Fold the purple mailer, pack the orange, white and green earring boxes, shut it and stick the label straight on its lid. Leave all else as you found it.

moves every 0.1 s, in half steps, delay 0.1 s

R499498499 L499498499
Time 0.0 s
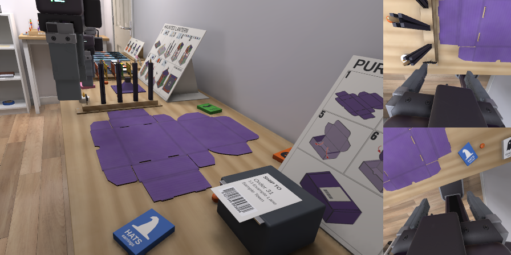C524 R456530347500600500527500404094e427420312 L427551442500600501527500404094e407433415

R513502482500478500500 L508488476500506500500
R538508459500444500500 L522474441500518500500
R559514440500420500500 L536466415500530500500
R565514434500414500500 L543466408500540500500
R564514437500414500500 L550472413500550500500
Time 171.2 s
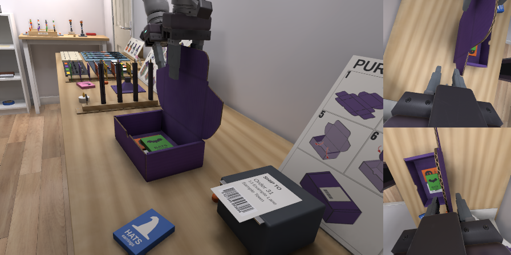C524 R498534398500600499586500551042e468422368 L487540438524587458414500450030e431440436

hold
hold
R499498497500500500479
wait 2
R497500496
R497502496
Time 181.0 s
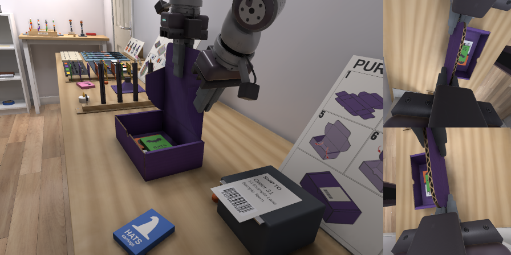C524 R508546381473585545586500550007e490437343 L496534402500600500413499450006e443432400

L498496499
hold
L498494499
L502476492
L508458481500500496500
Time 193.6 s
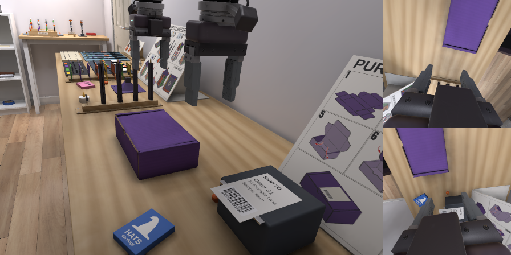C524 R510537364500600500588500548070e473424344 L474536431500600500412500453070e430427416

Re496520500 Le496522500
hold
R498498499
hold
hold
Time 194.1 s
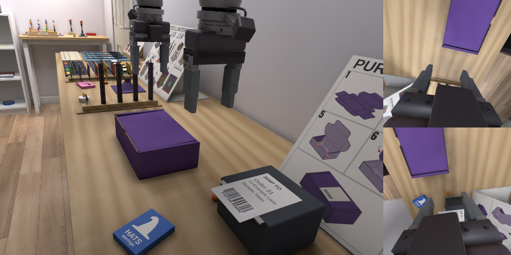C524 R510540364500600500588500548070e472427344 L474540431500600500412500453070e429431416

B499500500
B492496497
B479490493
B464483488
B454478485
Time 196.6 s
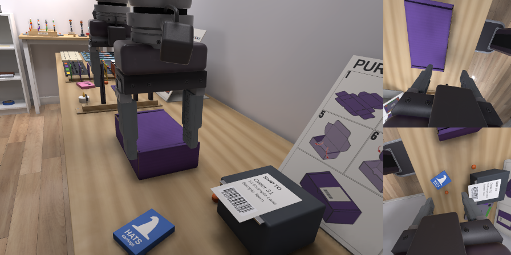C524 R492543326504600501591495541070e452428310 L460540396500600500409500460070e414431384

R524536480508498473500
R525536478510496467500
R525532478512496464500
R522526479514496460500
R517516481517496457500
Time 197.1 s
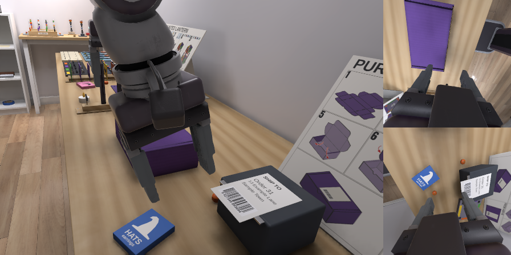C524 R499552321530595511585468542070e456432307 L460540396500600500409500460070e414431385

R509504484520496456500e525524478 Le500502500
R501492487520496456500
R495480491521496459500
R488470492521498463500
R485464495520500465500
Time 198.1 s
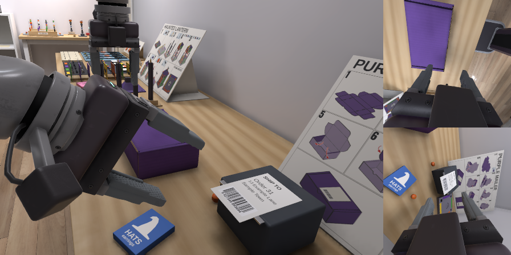C524 R498543316575555536550417524070e462443297 L460540396500600500409500460070e414432384

R497494501
hold
hold
hold
R512524503507502485460
R525550507513502471460
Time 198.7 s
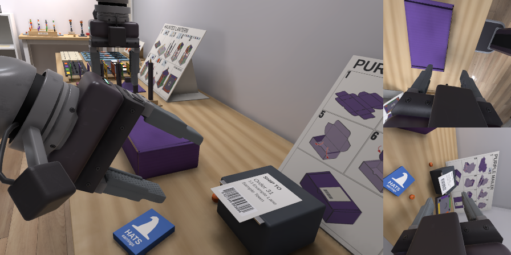C524 R497542316576553537548415523070e462443296 L460540396500600500409500460070e414432385

R529564509516500464460
R529560509516500464486
R532550512515502467500
R536540516512502473500
R541524521507500484500
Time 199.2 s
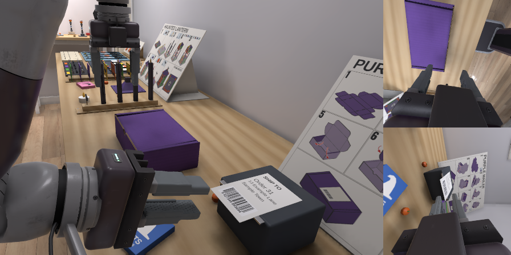C524 R506556319588525541523403511026e469475297 L460540396500600500409500460070e414432384

R543510522
R537502519
R528500515
R514498508
hold
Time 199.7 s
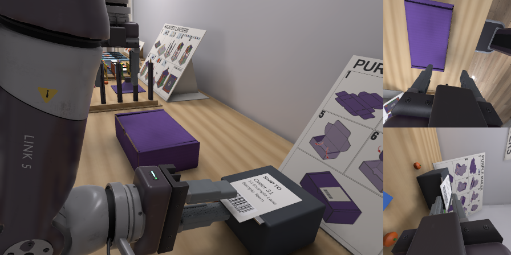C524 R515559323589517542515401507026e470482301 L460540396500600500409500460070e414432384

R498498499
hold
R498498499500500500474
hold
R497498501
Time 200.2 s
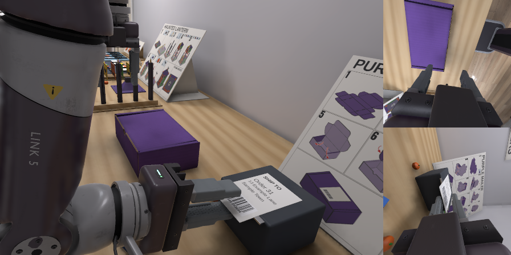C524 R517559324589517542516402507011e470481301 L460540396500600500409500460070e414432384

hold
hold
hold
R497490501
R496480500
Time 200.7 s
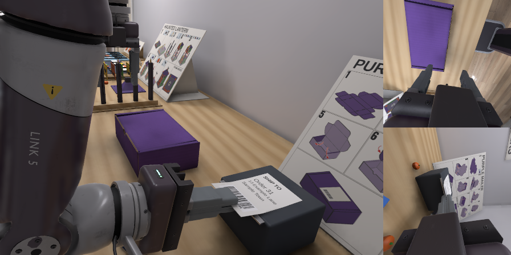C524 R517559324589517542516402507000e470481301 L460540396500600500409500460070e414432384

R490468498
R483458494
R476450489
R469446486
R460444482
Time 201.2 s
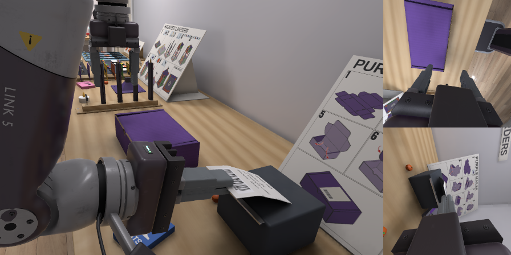C524 R513550322589518542516402507000e469473300 L460540396500600500409500460070e414432384

R456444480
R468462488
hold
R497496501
hold
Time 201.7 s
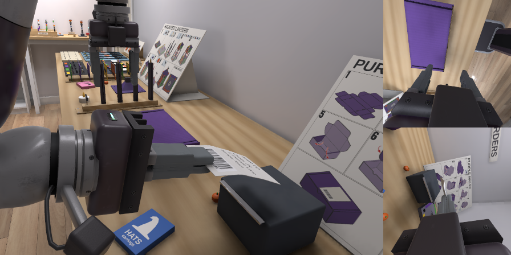C524 R506541319589518542516402507000e468464297 L460540396500600500409500460070e414432384

R498498499
hold
R488500517 L513504510492500494460
R475502550 L546512530475500482500
R465502578 L571518547464498473500
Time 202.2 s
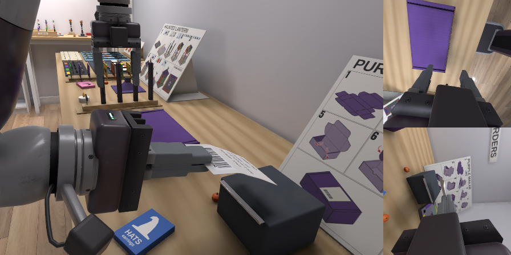C524 R506541320589517542516402507000e467464298 L461540396502600498409501460068e414432386

R461502590 L578520555459498468500
R460504587 L578520555460498467500
R458504582 L580518551460498467500
R459504580 L561512539468498473500
R461504581 L530504520
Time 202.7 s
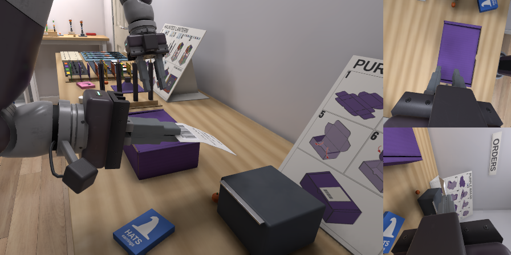C524 R496542341589517542516402507000e456466325 L480545410526590466410510457030e418449404

R461502581
R461502581
R461504581 L499496497
R463504582
R463504582498498499500
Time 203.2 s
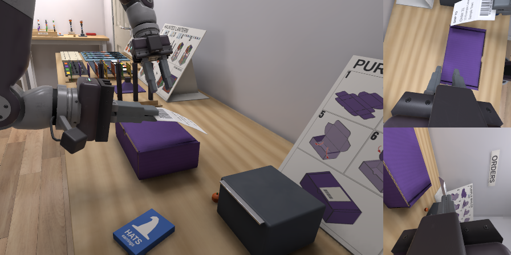C524 R485544365589517542516401507000e438466345 L484546413533586461411513456030e418454408

R462504584
R460504583
R461502581
R469502563
R484500530
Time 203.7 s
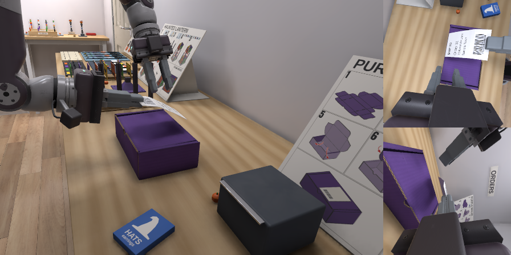C524 R474545387589517543515401507000e421467356 L484546413533586461411513456030e418454408

hold
hold
hold
hold
hold
hold
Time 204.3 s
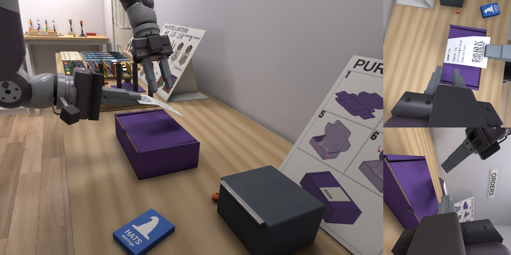C524 R474545389589517543515402508000e418468357 L484546413533586461411513456030e418454408

hold
R501498494 L501498494
R503500493
hold
R499498497
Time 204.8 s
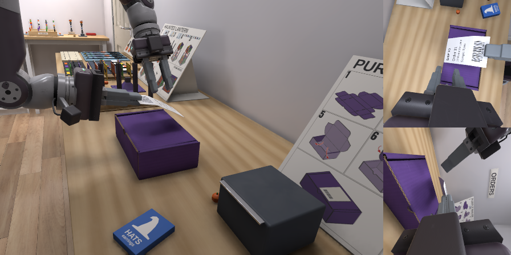C524 R474546389589517543515402508000e419468357 L484546412533586461411513456030e418454407

hold
L497498497500500500470
R495516498 L498500486
R489542500502500501500 L500504471498502499500
R490548498 L508510453
R493536497 L520512437498502499500
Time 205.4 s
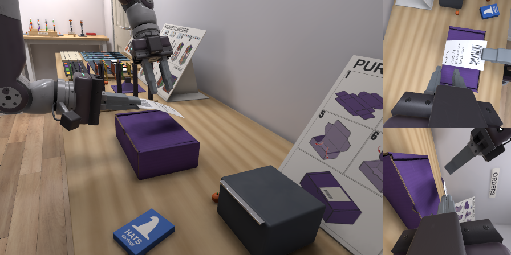C524 R473550389589517543516401507000e418472357 L485546410533586460411513456030e418454406

R494524495 L524518436
R494518495 L521524448498500499500
R494516495 L513532466
R493516497 L506538481
R495510498 L501538492
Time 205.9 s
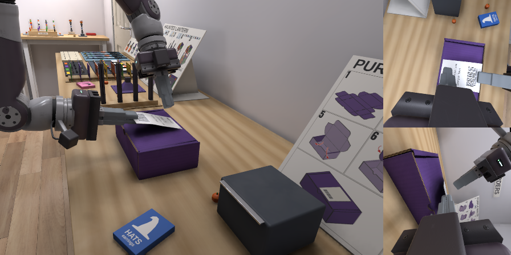C524 R472557388589517543516401507000e417479358 L490553397532585458411513457000e423459400

L500534496
R499498497 L497528497500500500500
L497524497
L499514497
L498510499
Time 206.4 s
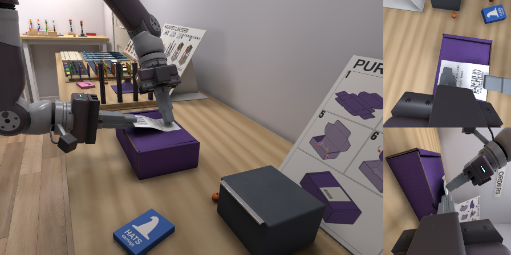C524 R471559388589517543516402507000e417480358 L490561396532585458411512457000e424466400

hold
hold
hold
R497494497500500500514
R497492497
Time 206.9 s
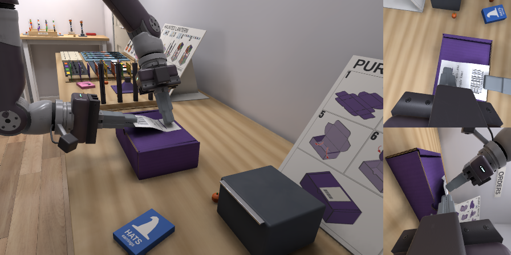C524 R471559388589517543516402507000e417480358 L490561396533585458411513457000e424466400

R497494497
R486494492
R474494488
R460494482
R453496477
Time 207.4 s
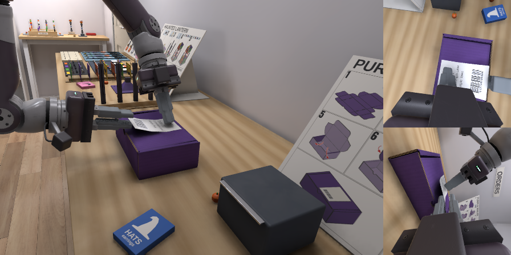C524 R468557387589517543516402507014e415479358 L491561396533585458411513457000e424467400

R468496483
hold
hold
hold
hold
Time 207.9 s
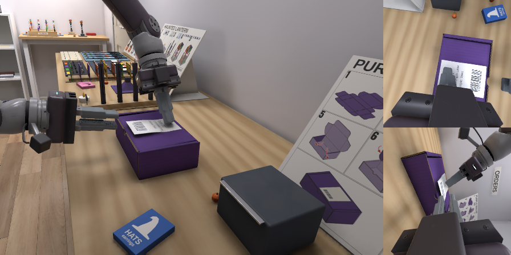C524 R462557384589518543516402507014e409478359 L491561396533585458411513457000e424467400

hold
R499500502
hold
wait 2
R518496460 L497502497
R536492420 L497492497
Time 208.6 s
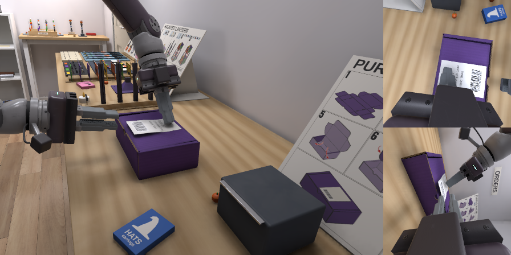C524 R462557384589517543516402507014e409479359 L491561396533585458411513457000e424467400

R544486402 L495476496508500506500
R540480402 L492462494517498512540
R538478401 L482466487530498522500
R537478403 L472480485541498532540
R542474403 L469494490541498530540
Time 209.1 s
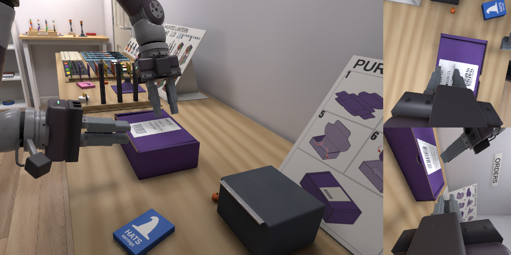C524 R474553359588518543516402508014e427477351 L488556395523593471410508457040e425458396

R541470409501502498540 L470504498535498525540
R525478439501502498540 L471508502531500523500
R508490477501500498540 L472510505529500522500
R499498497500500500516 L480522504519498515500
R497498501 L490532502
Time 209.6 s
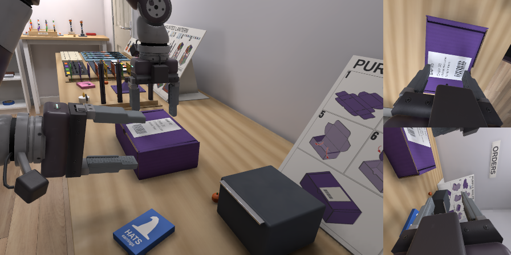C524 R481548344589517543516402507069e445475337 L482557394503600497410501457080e428455385

L495532502502500501500
L497524501
hold
L496504498
L498482499
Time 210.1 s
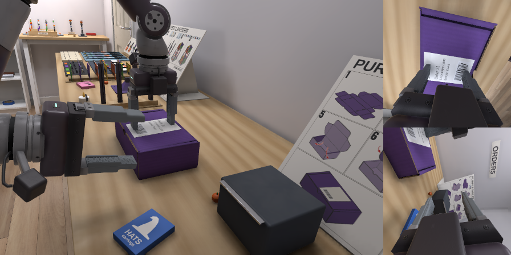C524 R481548344589517543516402507070e445475337 L481563395501600501410501457080e429460384

L498464499499500502460
L498468499499500502460
L496490498500500500471
L496510498
L498520499
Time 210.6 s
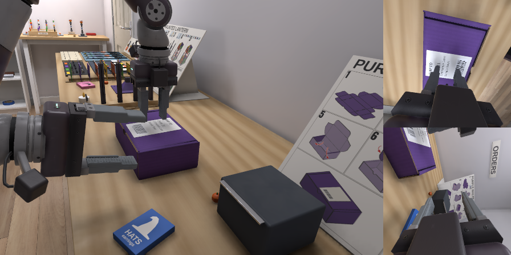C524 R481548344589517543516402507070e445475337 L481559395500600501410500457036e428457384

L498524499
L498522499
L498514499
L496502498
L498482499
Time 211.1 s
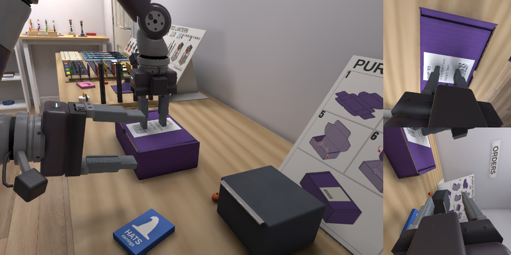C524 R481548344589517543516402507070e445475337 L481563395501600501410501457036e429460384

L498462499499500502463
L498468499
L496490498
L496510498
L498518499
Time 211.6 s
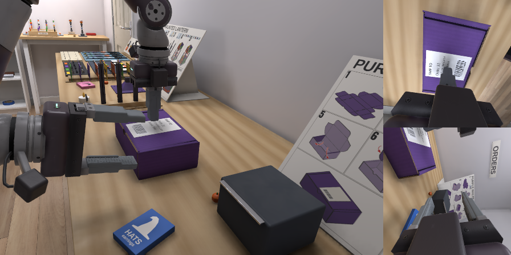C524 R481548344589517543516402507070e445475337 L481559394500600500410500457000e428457384

L498524499
L498524499
L498514499
hold
hold
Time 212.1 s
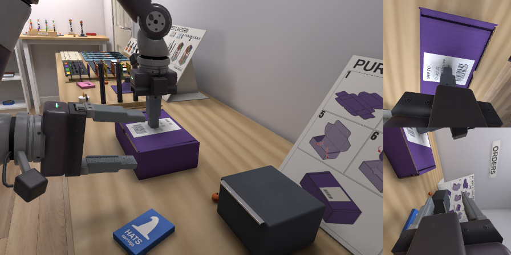C524 R481548344589517543516402507070e445475337 L481563394500600500410500457000e429461384

hold
L494466504
L487428509
L471414524
L450426539
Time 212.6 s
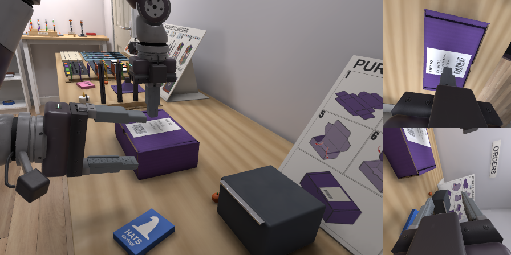C524 R481549344589518543516402507070e445475337 L479555396500600500410500457000e428455385

L438438551
L433444555500500500540
L431448556499500502540
L431446555499500502540
L431446555499500502540
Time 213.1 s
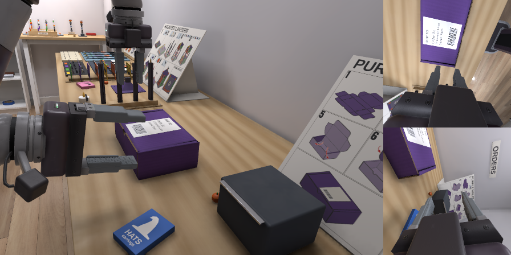C524 R481548344589517543516402507070e445475337 L463540409501600500410501457043e416437391

L436450550501500503540
L457468531501500503522
L482486511
L496496500
hold
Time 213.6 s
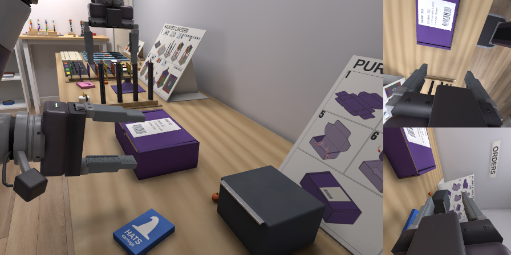C524 R481548345589517543516402507070e445475337 L453532417500600500410500457094e407428395

hold
hold
hold
hold
L498498499
hold
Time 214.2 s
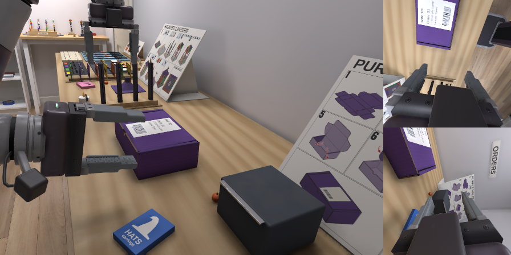C524 R481548344589518543516402507070e445475337 L453532417500600500410500457094e407427395

hold
L498498499
hold
hold
hold
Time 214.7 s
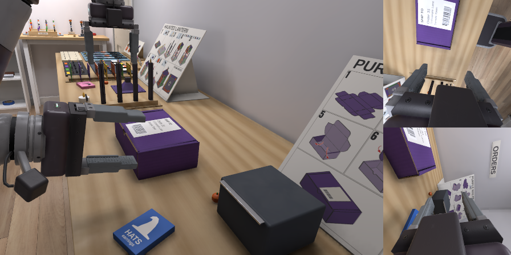C524 R481548344589518543516402507070e445475337 L453532417500600500410500457094e407427395

done
